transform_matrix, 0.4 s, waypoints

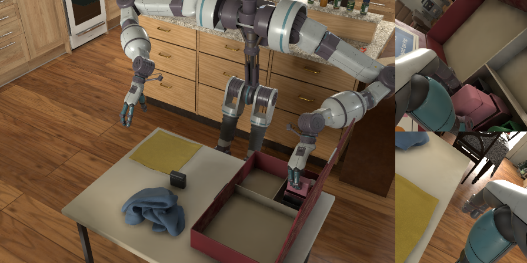R 475 -365 132, 0 0 -100, 100 -1 -1, 119, tips 21 -14 152, 30 130 154, 6 130 155. L 476 481 118, 0 21 -98, -100 2 0, 31, tips 22 -31 153, 30 -82 155, 6 -83 155. Base. Camera 1819 787 1360, -69 -41 -60, -52 86 1
right matrix: 0.008 1.000 -0.005 0.475 1.000 -0.008 0.004 -0.365 0.004 -0.005 -1.000 0.132; gripper: 0.119; thumb: 0.021 -0.014 0.152; index: 0.030 0.130 0.154; middle: 0.006 0.130 0.155
left matrix: -0.019 -1.000 0.000 0.476 -0.977 0.018 0.213 0.481 -0.213 0.004 -0.977 0.118; gripper: 0.031; thumb: 0.022 -0.031 0.153; index: 0.030 -0.082 0.155; middle: 0.006 -0.083 0.155
base: 0.000 0.000 0.000

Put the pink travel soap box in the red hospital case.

left matrix: -0.019 -1.000 0.000 0.477 -0.977 0.019 0.213 0.482 -0.213 0.004 -0.977 0.115; gripper: 0.016; thumb: 0.023 -0.044 0.150; index: 0.030 -0.073 0.152; middle: 0.006 -0.077 0.153
